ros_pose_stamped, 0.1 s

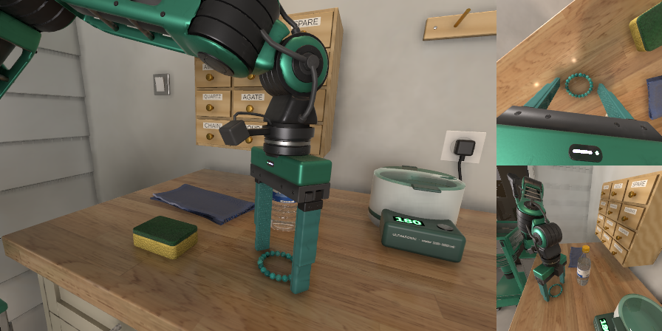R 513 -676 14, 0 0 -100, 64 77 0, 95. Camera 199 -765 233, 88 41 -22, 43 -90 3
pose: {position: {x: 0.5134, y: -0.6756, z: 0.0144}, orientation: {x: -0.341, y: -0.940, z: 0.000, w: 0.001}}
gripper: {position: 0.0951}

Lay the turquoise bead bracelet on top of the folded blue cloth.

pose: {position: {x: 0.5137, y: -0.6752, z: 0.0137}, orientation: {x: -0.341, y: -0.940, z: 0.000, w: 0.001}}
gripper: {position: 0.0921}
